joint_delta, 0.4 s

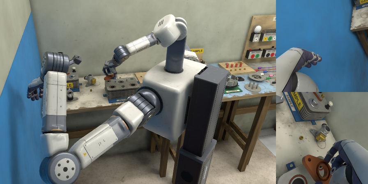R joints 109 45 -115 113 60 -70 80, 567 -200 126, -2 -10 -99, 99 -11 -1, 25, tips 16 20 106, 16 74 107, 7 45 63, -10 43 56, -22 42 51. L joints 24 81 27 127 93 -106 32, 366 389 339, 0 0 -100, -100 4 0, 96, tips 15 12 123, 21 -106 124, 4 -106 125, -13 -107 122, -28 -104 102. Torso joints 653. Base. Camera -361 863 879, 48 -71 -52, -82 -58 3

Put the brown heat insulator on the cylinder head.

R519513488513524384628485t501508498i501493498m500500500r500500500l501499501 L500500500500500500500500 B500500500
